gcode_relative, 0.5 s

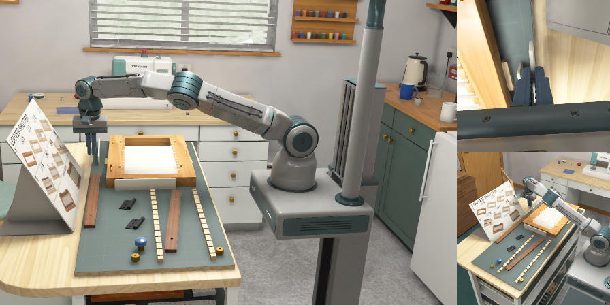R 706 -245 73, -1 -10 -100, 100 -2 0, 4. Base. Camera 624 1550 708, -21 -92 -33, -98 20 6

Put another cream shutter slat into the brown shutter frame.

G91 G1 X-72.1 Y-61.8 Z31.6 A-0.6 B-12.9 C26.1 S0.0
